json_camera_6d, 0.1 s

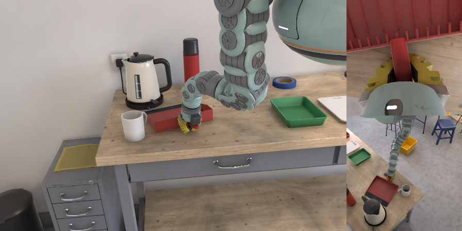R 60 47 1198, -4 72 70, 94 -20 27, 0. Camera 593, -7 -89 -44
{"arm": {"position": [0.060, 0.047, 1.198], "rotation": [-0.333, -0.667, 0.667, 0.942, -0.203, 0.267], "gripper": 0.000}}

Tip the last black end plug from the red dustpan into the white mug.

{"arm": {"position": [0.059, 0.044, 1.201], "rotation": [-0.333, -0.669, 0.664, 0.942, -0.203, 0.267], "gripper": 0.000}}
